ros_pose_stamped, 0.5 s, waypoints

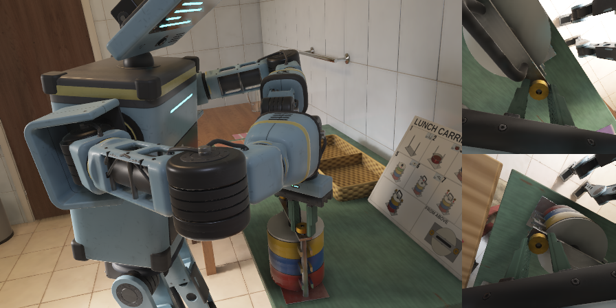R 378 -158 1043, -1 0 -100, -87 50 1, 27. L 332 -11 1047, 1 1 -100, -87 50 -1, 28. Base. Camera 397 -837 1482, -21 91 -36, 98 18 -11
right_pose: {position: {x: 0.3781, y: -0.1578, z: 1.0432}, orientation: {x: 0.502, y: -0.865, z: -0.001, w: 0.006}}
right_gripper: {position: 0.0271}
left_pose: {position: {x: 0.3318, y: -0.0109, z: 1.0472}, orientation: {x: -0.500, y: 0.866, z: 0.000, w: 0.006}}
left_gripper: {position: 0.0276}
base: {forward: 0.0000, left: 0.0000, turn_left: 0.000}

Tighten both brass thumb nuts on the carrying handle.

right_pose: {position: {x: 0.3766, y: -0.1578, z: 1.0432}, orientation: {x: 0.778, y: -0.628, z: -0.004, w: 0.008}}
right_gripper: {position: 0.0421}
left_pose: {position: {x: 0.3320, y: -0.0103, z: 1.0472}, orientation: {x: -0.776, y: 0.630, z: -0.003, w: 0.008}}
left_gripper: {position: 0.0426}
